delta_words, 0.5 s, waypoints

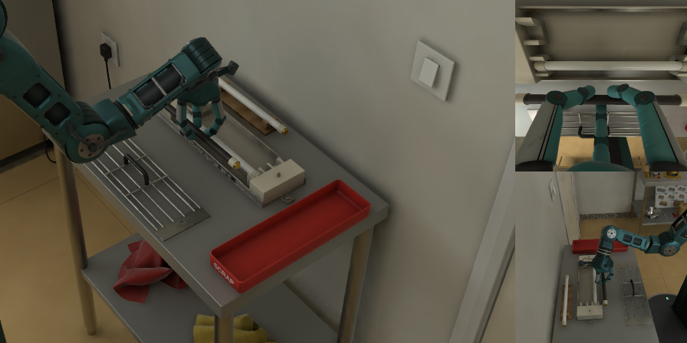R -83 1152 1377, 1 100 1, 16 0 -99, 21, tips 0 -20 153, 17 10 153, -15 9 158. Base. Camera 1228, 2 68 73, 100 -4 0

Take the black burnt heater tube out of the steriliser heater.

R left 38 down 4 near 20 tipaway 0 close 15t500503499i497498499m511493495 B500500500
